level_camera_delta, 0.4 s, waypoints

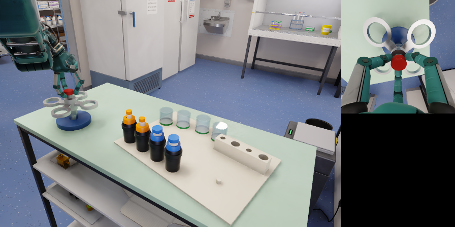R -396 386 858, 0 100 0, -98 0 -20, 33, tips 0 -24 152, 23 13 153, -21 12 152. Base. Camera 528, 2 48 88, 100 -3 0

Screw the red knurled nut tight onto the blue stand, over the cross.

R499500499499400500505t500497499i501501499m498501500 B500500500
